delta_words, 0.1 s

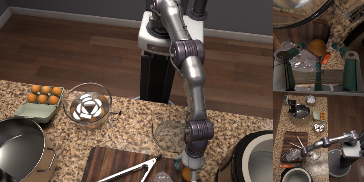R 194 816 232, 3 97 -25, 85 -16 -50, 72, tips 0 -43 123, 36 21 124, -37 21 124. Camera 906, 1 81 58, 100 -1 0

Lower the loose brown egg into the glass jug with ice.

R down 17 near 2 tipaway 0 open 1t500500500i500501500m500501500
